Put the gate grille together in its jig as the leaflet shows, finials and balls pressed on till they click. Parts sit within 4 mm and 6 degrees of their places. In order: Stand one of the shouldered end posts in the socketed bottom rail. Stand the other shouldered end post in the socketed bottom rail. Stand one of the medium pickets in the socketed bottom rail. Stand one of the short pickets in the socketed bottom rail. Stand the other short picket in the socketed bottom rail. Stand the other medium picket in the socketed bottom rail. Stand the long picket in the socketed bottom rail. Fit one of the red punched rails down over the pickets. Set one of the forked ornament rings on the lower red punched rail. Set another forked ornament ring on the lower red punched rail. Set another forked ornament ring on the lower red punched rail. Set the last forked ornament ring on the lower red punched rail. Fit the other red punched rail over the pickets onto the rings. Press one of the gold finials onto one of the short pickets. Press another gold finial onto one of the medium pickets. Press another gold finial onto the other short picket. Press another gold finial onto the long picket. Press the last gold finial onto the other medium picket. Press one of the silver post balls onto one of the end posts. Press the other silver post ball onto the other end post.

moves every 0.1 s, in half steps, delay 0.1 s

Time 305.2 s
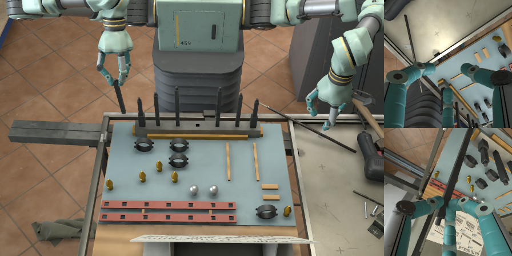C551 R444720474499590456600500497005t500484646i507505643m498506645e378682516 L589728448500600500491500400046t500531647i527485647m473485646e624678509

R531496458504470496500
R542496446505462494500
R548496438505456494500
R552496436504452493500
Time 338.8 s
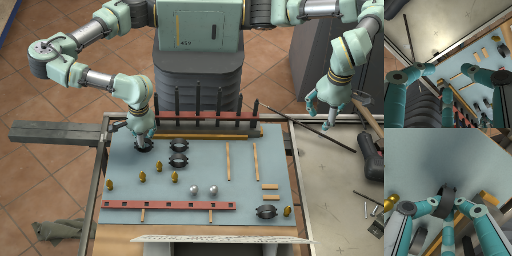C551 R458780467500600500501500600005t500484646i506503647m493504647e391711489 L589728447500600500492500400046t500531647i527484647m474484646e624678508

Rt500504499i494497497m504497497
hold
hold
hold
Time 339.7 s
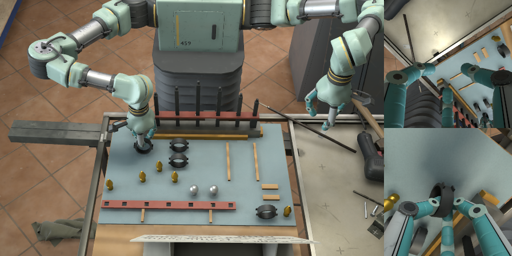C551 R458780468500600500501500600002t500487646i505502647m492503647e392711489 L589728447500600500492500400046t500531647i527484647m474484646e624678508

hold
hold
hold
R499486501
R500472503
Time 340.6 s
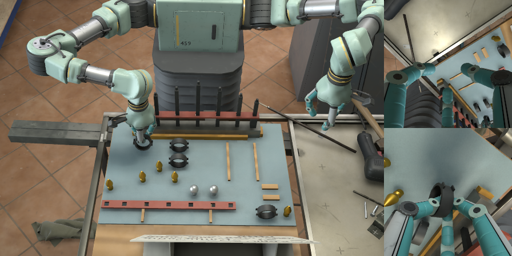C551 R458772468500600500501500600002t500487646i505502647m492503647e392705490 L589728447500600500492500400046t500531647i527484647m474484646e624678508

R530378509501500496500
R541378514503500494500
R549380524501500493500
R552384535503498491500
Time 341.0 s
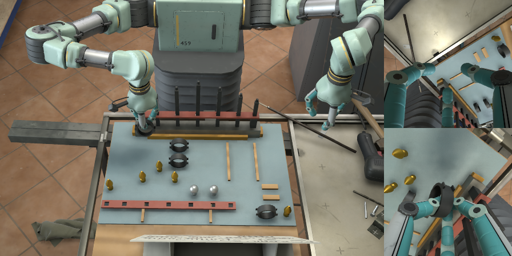C551 R463753469502600501501499600002t500487646i505502647m493503647e395694490 L589728447500600500492500400046t500531647i527484647m474484646e624678508

R550390552503498491500
R547396567503498491500
R543404577504500493500
R539412578505500491500
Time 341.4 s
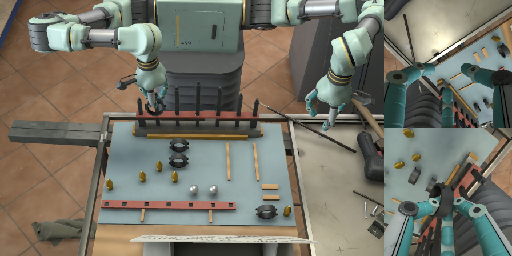C551 R471736477507600502500498600001t500487646i505502647m493503647e400686491 L589728447500600500492500400046t500531647i527484647m474484646e624678508

R532432566511500494500
R524454547517500494500
R514478526523500496500
R506496511527500498500
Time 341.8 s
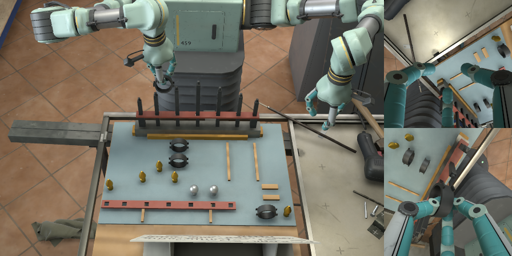C551 R477726487510599507500493600001t500487646i505502647m493503647e403682490 L589728448500600500492500400046t500531647i527484647m474484646e624678508

R501506501525500499500
R499508499523500499500
hold
R499502501
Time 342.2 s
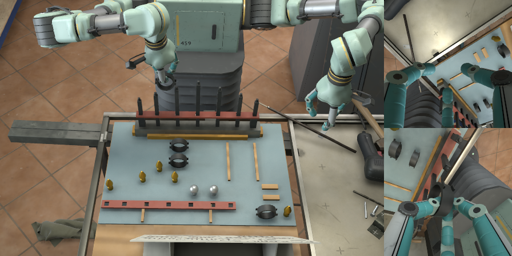C551 R477727487511597521500479598001t500487646i505502647m493503647e404685488 L589728447500600500492500400046t500531647i527484647m474484646e624678508

hold
hold
R497498503
hold
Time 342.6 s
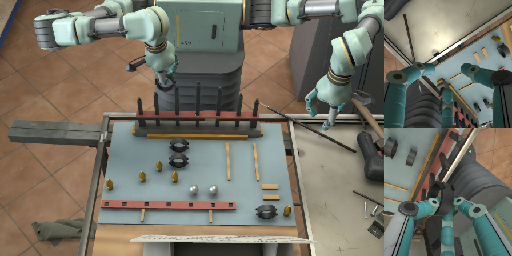C551 R477727487511597523500477597001t500487646i505502647m493503647e404685488 L589728447500600500492500400046t500531647i527484647m474484646e624678508

hold
hold
R497498503
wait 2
R497500503506500500500
R497502503511498500500
R497504503520498499500
R499504501523498499500
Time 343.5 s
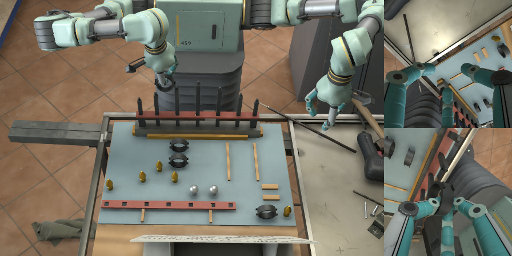C551 R477727487511596527499473596001t500487646i505501647m493503647e404686487 L589728447500600500492500400046t500531647i527484647m474484646e624678508

R499504501524498501500
R499502501520498499500
R499502504514498500500
R499500504
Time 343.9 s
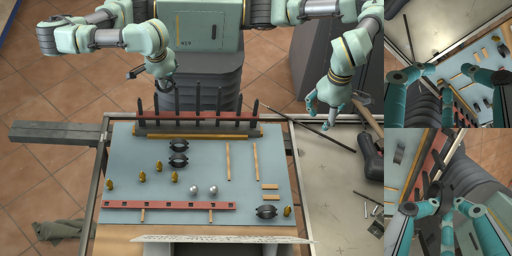C551 R477728487510592539498461592001t500487646i505501647m493503647e405689486 L589728447500600500492500400046t500531647i527484647m474484646e624678508

hold
hold
R497498503500502500500
R497500503
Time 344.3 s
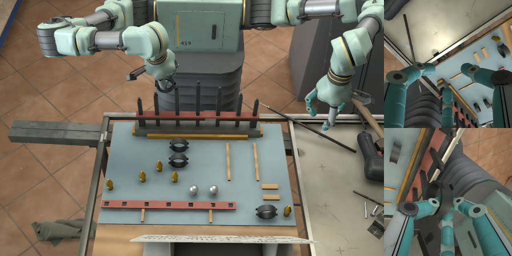C551 R477728488510591540498460592001t500487646i505501647m493503647e405689485 L589728447500600500492500400046t500531647i527484647m474484646e624678508

R499502504e497498503
R497506506500502500500
R497512506
R499516504
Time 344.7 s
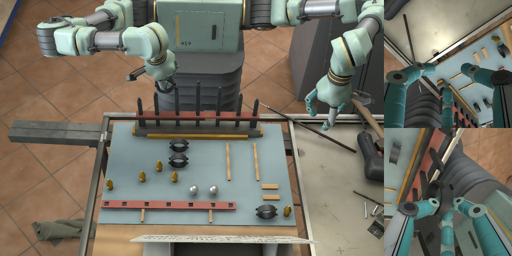C551 R477729488511591540499460592001t500487646i505501647m493503647e405689486 L589728447500600500492500400046t500531647i527484647m474484646e624678508

R499522504500502500500
R497524503
R497526503
R497526503
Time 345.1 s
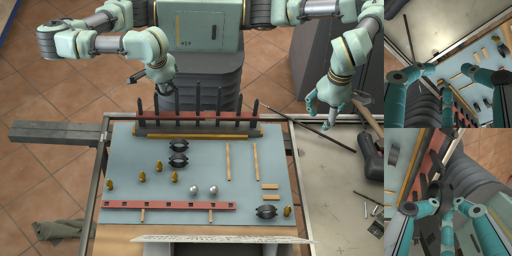C551 R477733488511591540500460592001t500487646i505501647m493503647e404691485 L589728447500600500492500400046t500531647i527484647m474484646e624678508

R497528503
R497528503
R500528503499500499500
R500528503
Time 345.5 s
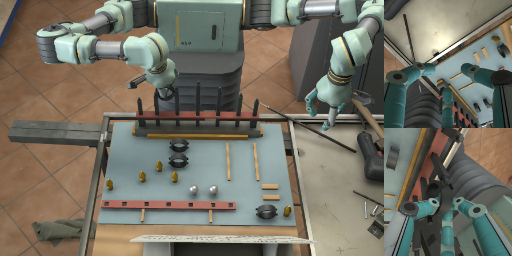C551 R477738488511591540500460592001t500487646i505501647m493503647e404695484 L589728447500600500492500400046t500531647i527484647m474484646e624678508

R497528503493500496500
R497530503486498495500
R494532503476498491500
R494532503468498487500
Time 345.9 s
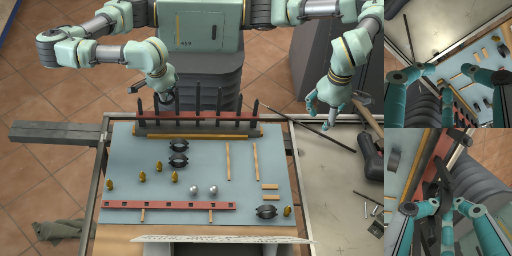C551 R477744488513593535498465594001t500487646i505501647m493503647e402698485 L589728447500600500492500400046t500531647i527484647m474484646e624678508

R493534504466498484500
R495536506467498485500
R495536506476498488500
R497534506483500492500
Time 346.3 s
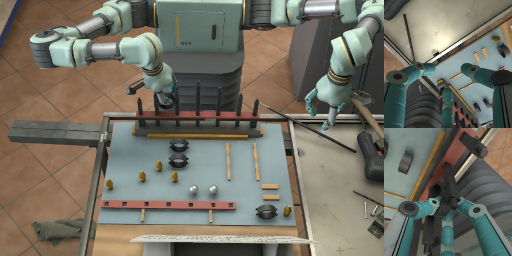C551 R477750488520596518495483598001t500487646i505501647m493503647e396701488 L589728447500600500492500400046t500531647i527484647m474484646e624678508

R500534506
R500532506
R500528506
R497522506
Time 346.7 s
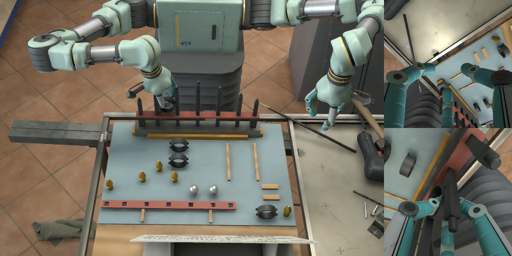C551 R477755488522597514495486599001t500488646i505501646m493503647e394705488 L589728447500600500492500400046t500531647i527484647m474484646e624678508

hold
R499506504
hold
hold
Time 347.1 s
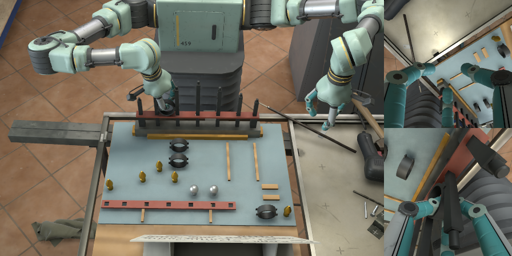C551 R477757488522597514495487599001t500488646i505501646m493503647e394706488 L589728447500600500492500400046t500531647i527484647m474484646e624678508

hold
hold
hold
R500494503500498508500
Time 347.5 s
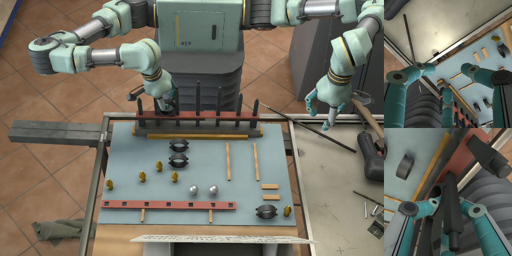C551 R477757488522597514495486599001t500488646i505501646m493503647e394706488 L589728447500600500492500400046t500531647i527484647m474484646e624678508

R500492503501498517500
R503492503501500523500
R503494503499500524500
R503496503498500523500
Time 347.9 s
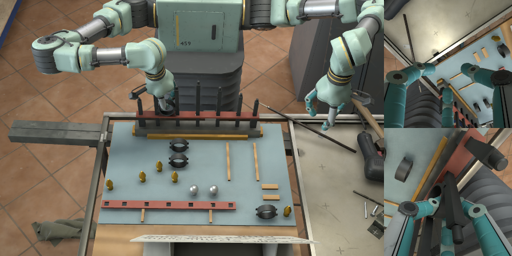C551 R477757488512598515496485599001t500487646i505501646m493502647e400702485 L589728447500600500492500400046t500531647i527484647m474484646e624678508

R503496503499500521500
R500498503499500516500
R500500503
hold
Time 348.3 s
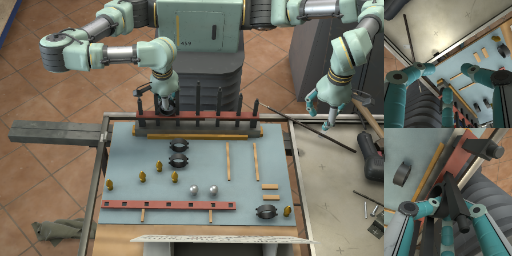C551 R477757488503599515498486599001t500487646i505501646m493503647e405699482 L589728447500600500492500400046t500531647i527484647m474484646e624678508

hold
hold
R497498503501500501500t500504499i491497496m508497496
R494496503500500503500t500507497i487494493m512495493
Rt500501498i495499496m505499496
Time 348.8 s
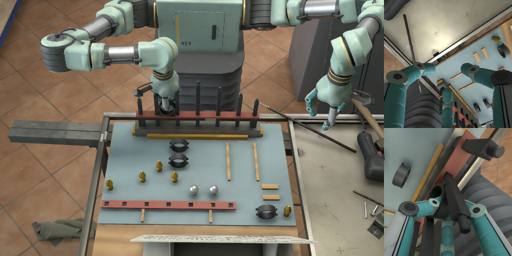C551 R477757488502599515498485599000t500489646i504501647m493502646e406698482 L589728447500600500492500400046t500531647i527484647m474484646e624678508

Rt500489500i511508499m491507499
Rt500481501i521514500m481513500
Rt500481502i521514501m481513501
Rt500489501
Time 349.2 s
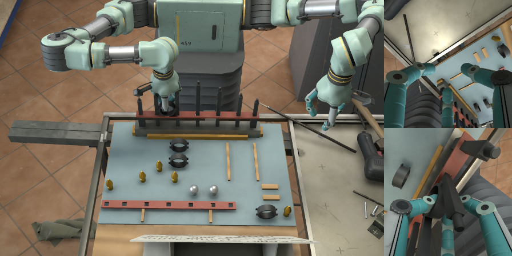C551 R477757488501599515498486599033t500473646i519511646m480511646e406698482 L589728447500600500492500400046t500531647i527484647m474484646e624678508

hold
Ri503502500
R499498501
R498498493
R498498487
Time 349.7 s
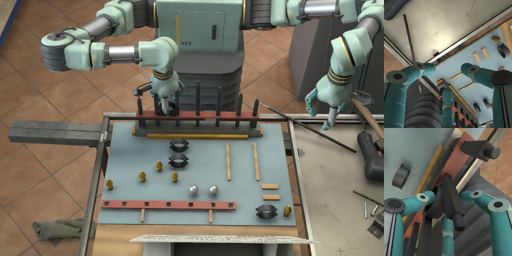C551 R477757488501599514498486599046t500469647i526515646m473516646e406698482 L589728447500600500492500400046t500531647i527484647m474484646e624678508

R498498487
hold
hold
hold
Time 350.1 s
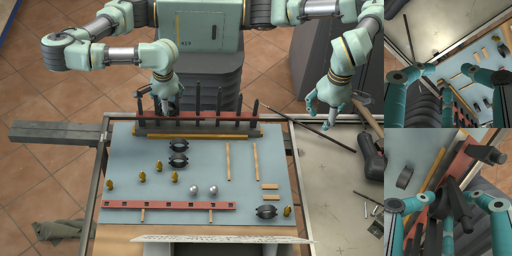C551 R477757486501599515498485599046t500469647i527515646m473516646e406698482 L589728447500600500492500400046t500531647i527484647m474484646e624678508

hold
R497486503
R497470503
R499442501
R499418501
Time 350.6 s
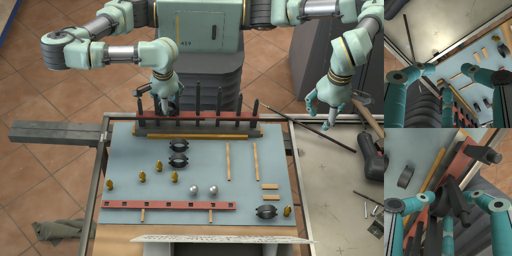C551 R476753486501599514498486599046t500469647i527515646m473516646e406696483 L589728447500600500492500400046t500531647i527484647m474484646e624678508

R501396501
R501384499
R508386486499500501500
R516400471497500500500
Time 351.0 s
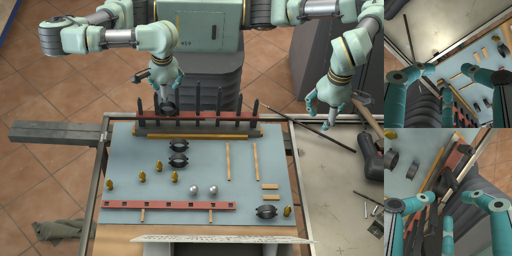C551 R477736485501599514498486599046t500469647i527515646m473516646e407685486 L589728447500600500492500400046t500531647i527484647m474484646e624678508

R525438453494502500500t500504499i495497499m505497499
R531482444492502500500t500502500i499499500m502499500
R528540447490502502500t500505499i494496498m506496498
R523582455490502502500t500500501i501501501m499500501
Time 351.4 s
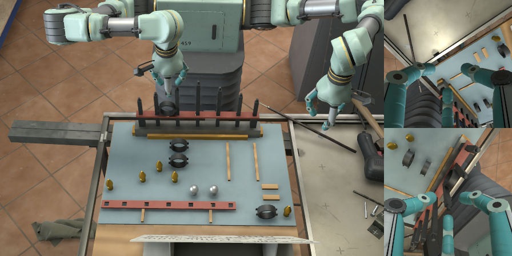C551 R482731477500599511499489599040t500471646i524514646m476514646e413680485 L589728447500600500492500400046t500531647i527484647m474484646e624678508

R516614466489502500500
R513628471489504500500
R515632476487504499500t500499500m499501500
R513628477490504499500
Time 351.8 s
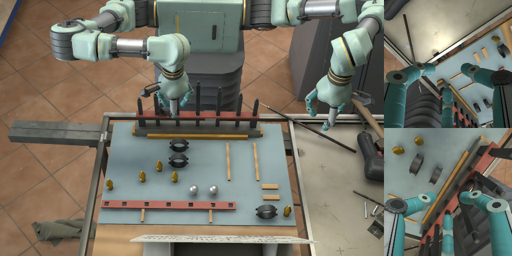C551 R485750471500600505500495600042t500471647i525515647m475514647e415691480 L589728447500600500492500400046t500531647i527484647m474484646e624678508

R512612481490502499500
R509592484
R505558491494500500500
R501530496
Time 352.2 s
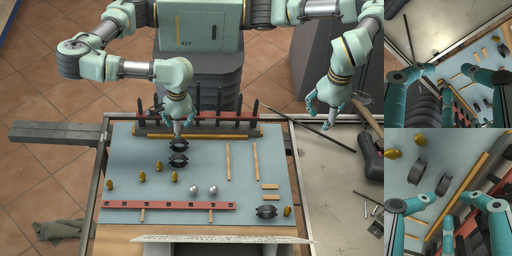C551 R487766468500600501501499600043t500471647i525515647m475514646e417701476 L589728447500600500492500400046t500531647i527484647m474484646e624678508

hold
L497496503
hold
hold
R497508503499500499500
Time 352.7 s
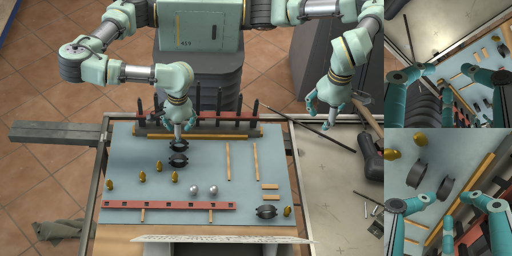C551 R487768467500600500501500600043t500471647i525515647m475514646e417702476 L589728447500600500492500400046t500531647i527484647m474484646e624678508

R497522503
R496536504
R497544503
R497544503
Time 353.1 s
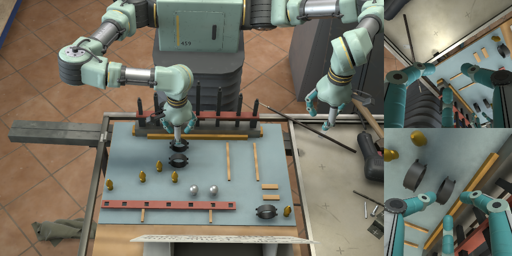C551 R486773467500600500501500600043t500471647i525515647m475514646e417705475 L589728447500600500492500400046t500531647i527484647m474484646e624678508

R497542503
R497534503
R497526503
R499516501
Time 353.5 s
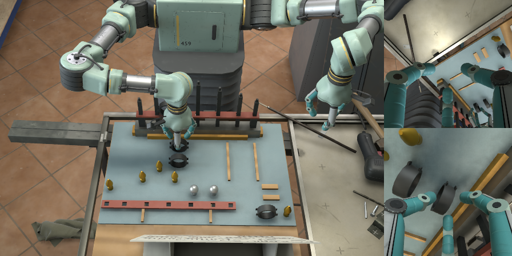C551 R486779467500600500501500600043t500471647i525515647m475514646e417710475 L589728447500600500492500400046t500531647i527484647m474484646e624678508

hold
hold
Rt500504500i496497500m503498500
Rt500505500i495497500m504498500
Rt500505500m504498500
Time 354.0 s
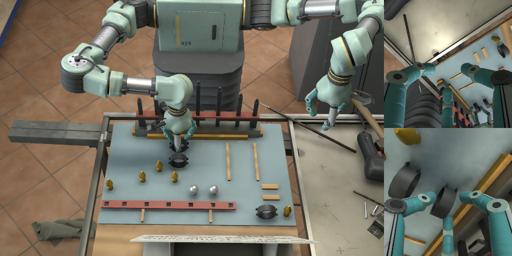C551 R486780467500600500501500600040t500472647i524514647m476514646e417711475 L589728447500600500492500400046t500531647i527484647m474484646e624678508

Rt500505500i495497500m504498500
Rt500505500i495497500m504498500
Rt500505500i495497500m504498500
Rt500505500i495497500m504498500
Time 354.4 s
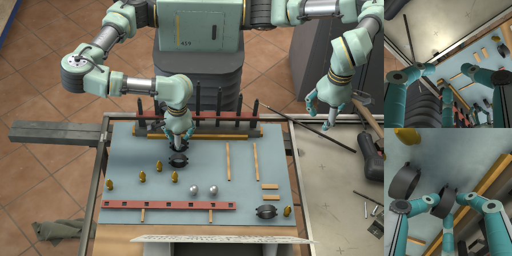C551 R486780467500600500501500600027t500479647i518510647m481511646e417711475 L589728447500600500492500400046t500531647i527484647m474484646e624678508

Rt500505500i495497500m504498500
Rt500505500i495497500m504497500
Rt500505500i495497499m504497500
Rt500505500i494497499m504497500
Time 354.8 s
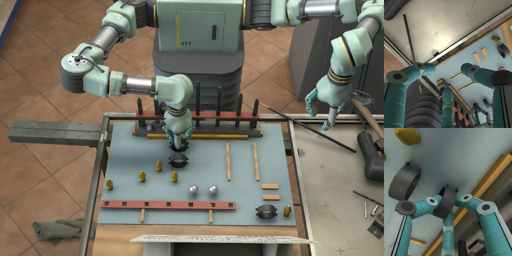C551 R486780467500600500501500600016t500484647i513507647m485509647e417711475 L589728447500600500492500400046t500531647i527484647m474484646e624678508

Rt500500499i495497500m504497500
Ri495497500m505497500
Ri495496500m505497500
Ri495496499m505497500
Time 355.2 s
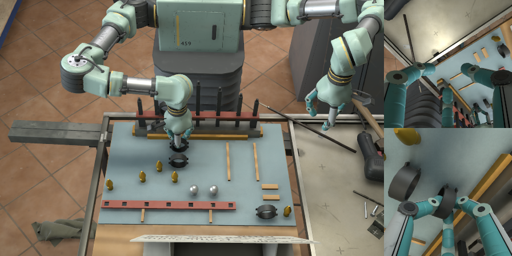C551 R486780467500600500501500600009t500485646i507505647m489507647e417711475 L589728447500600500492500400046t500531647i527484647m474484646e624678508

Rm505497499
Rt500499500m506497499
Rt500503499i495497497m505497497
hold
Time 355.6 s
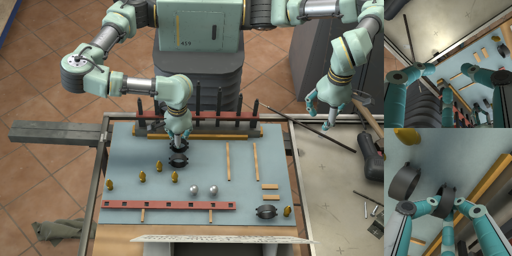C551 R486780467500600500501500600005t500483646i506503648m493504648e417711475 L589728447500600500492500400046t500531647i527484647m474484646e624678508

Rt500504499i494497497m504497497
Ri494497497
hold
Rt500502499
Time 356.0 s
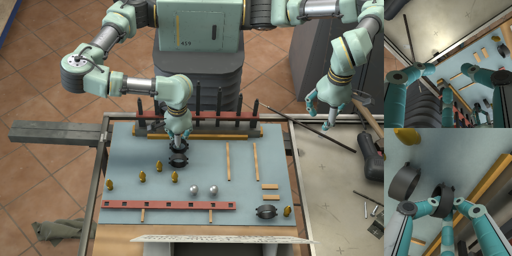C551 R486780467500600500501500600002t500486646i505501647m492503647e417711475 L589728447500600500492500400046t500531647i527484647m474484646e624678508

hold
hold
R499484501
R499468501m505499497
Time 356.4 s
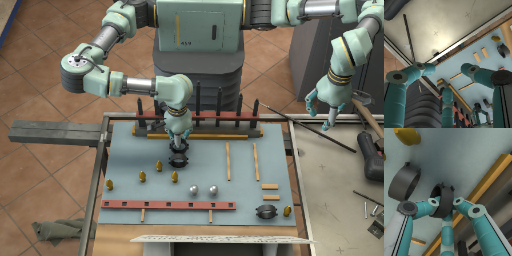C551 R486780467500600500501500600002t500487645i505501647m492503647e417710475 L589728447500600500492500400046t500531647i527484647m474484646e624678508

R499442501
R500418503
R502394504m505499498
R506376505499500499500
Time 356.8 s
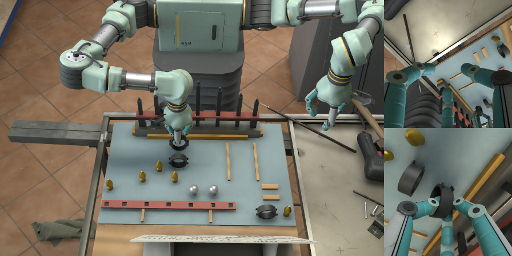C551 R487771467500600500501500600002t500487645i505501647m492503646e417703476 L589728447500600500492500400046t500531647i527484647m474484646e624678508

R512366508
R514360511500502497500
R517360514500502497500
R518362519
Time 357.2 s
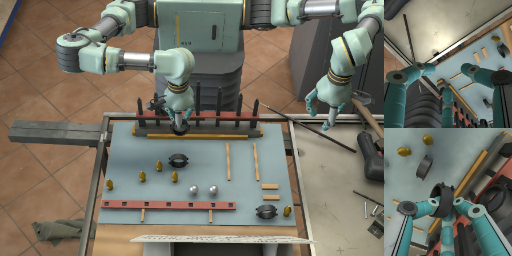C551 R489751468501600499502501600002t500487645i505501647m492503647e418690479 L589728447500600500492500400046t500531647i527484647m474484646e624678508

R518370533498500496500
R516380553
R515394575500502497500
R513410589
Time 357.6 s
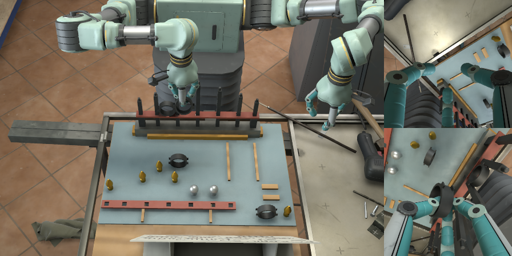C551 R492730473503600499502501600002t500487645i505501647m492503647e421677484 L589728447500600500492500400046t500531647i527484647m474484646e624678508

R510432583506502497500
R506452566513500498500
R503476541521500498500
R499494518527500498500
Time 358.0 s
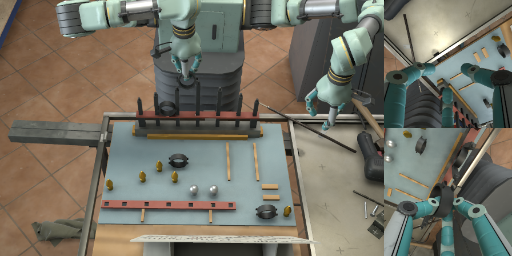C551 R494720485504600502503498600002t500487645i505501647m492503647e422673486 L589728447500600500492500400046t500531647i527484647m474484646e624678508

R499506504527500498500
R499510499523500499500
R497506500514500500500
hold
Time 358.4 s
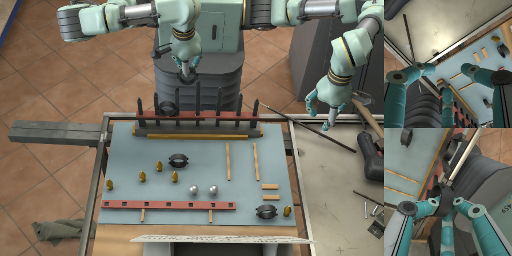C551 R494721486505599516503484599002t500487645i505501647m492503647e422676484 L589728447500600500492500400046t500531647i527484647m474484646e624678508

hold
hold
hold
hold
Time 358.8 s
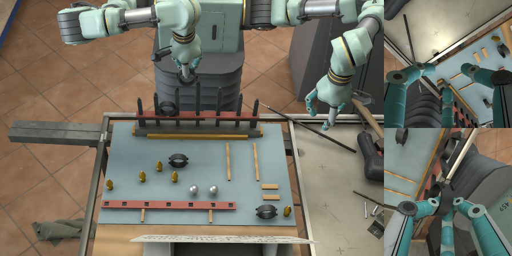C551 R494721487505598518503482598002t500487645i505501647m492503647e422677483 L589728447500600500492500400046t500531647i527484647m474484646e624678508

R499500501506498500500
R497500503511498500500
R499502504520496499500
R497504503524494498500
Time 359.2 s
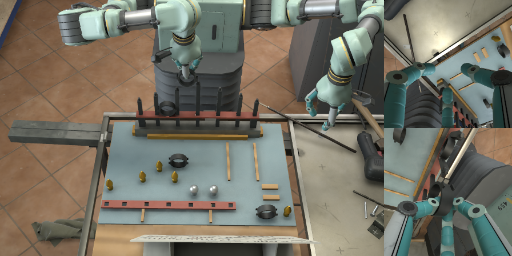C551 R494721487505597522502477597002t500487645i505501647m492503647e423678483 L589728447500600500492500400046t500531647i527484647m474484646e624678508

R497504503524494498500
R497504503521494498500
R497500503514496500500
R499500504
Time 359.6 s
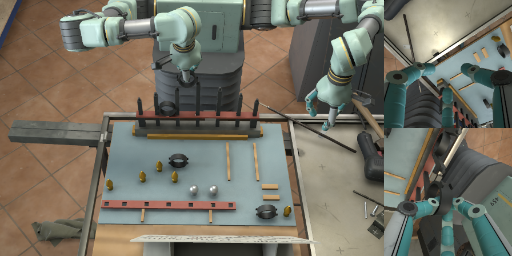C551 R494722487505594535499465594002t500487645i505501647m492503647e423681481 L589728447500600500492500400046t500531647i527484647m474484646e624678508

R499498504
hold
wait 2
R497498503503502500500
R497496503506502500500
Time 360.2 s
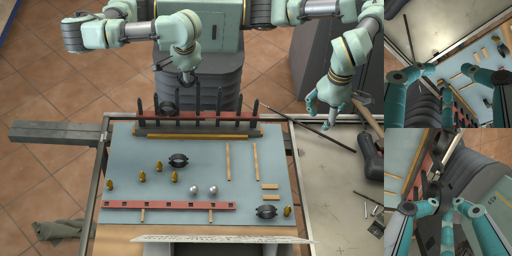C551 R494722487504593536499464593002t500487645i505501647m492503647e424681481 L589728447500600500492500400046t500531647i527484647m474484646e624678508

R497496503508504500500
R499496501511504500500
R497498503511504500500
R499498504510504501500
